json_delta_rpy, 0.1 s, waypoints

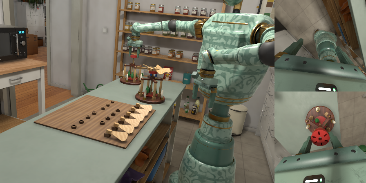R 305 -705 219, -1 0 -100, 67 -74 0, 57. L 298 163 160, -1 0 -100, 0 -100 0, 110. Base. Camera 1017 977 504, -40 -87 -30, -92 39 10

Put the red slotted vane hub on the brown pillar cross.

{"right": {"position": {"x": 0.0, "y": 0.0, "z": -10.0}, "rotation": {"roll": -0.1, "pitch": -0.6, "yaw": -0.5}, "grip": 0.50}, "left": {"position": {"x": 0.2, "y": 0.1, "z": 0.2}, "rotation": {"roll": -0.1, "pitch": -0.5, "yaw": 0.0}}, "base": {"forward": -0.2, "left": -0.2, "turn_left": 0.0}}
